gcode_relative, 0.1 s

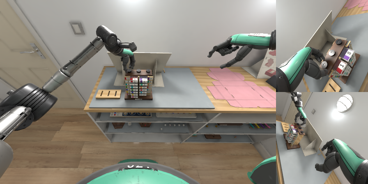R 474 -345 341, 28 22 -94, 72 60 35, 35, tips 15 12 124, 15 81 125, 7 44 74, -10 40 66, -21 39 60. L 570 54 235, 0 0 -100, -88 47 0, 36, tips 15 -22 124, 24 -72 125, 6 -72 125, -9 -40 66, -22 -39 59. Base. Head 0 45. Camera 100 0 543, 68 0 -74, 0 -100 0

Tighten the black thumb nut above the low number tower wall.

T1 G91 G1 X0.0 Y0.0 Z0.0 A0.0 B0.0 C0.0 S35.3
T2 G91 G1 X0.2 Y0.0 Z-1.7 A0.0 B0.0 C0.0 S35.8
